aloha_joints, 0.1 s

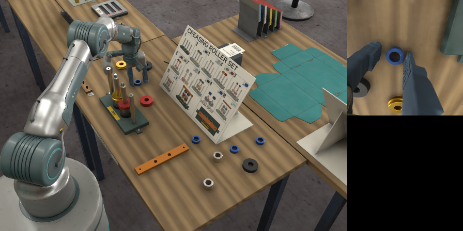R joints -31 68 59 0 54 -33, 645 368 12, -1 0 -100, -90 45 1, 46. Torso joints 253. Base. Camera -122 -680 1111, 49 50 -71, 72 -70 0
[-0.538, 1.184, 1.027, 0.006, 0.937, -0.575, 0.51, 0.253, 0.000, 0.000, 0.000]

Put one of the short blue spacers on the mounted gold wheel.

[-0.537, 1.185, 1.027, 0.006, 0.937, -0.575, 0.28, 0.254, 0.000, 0.000, 0.000]
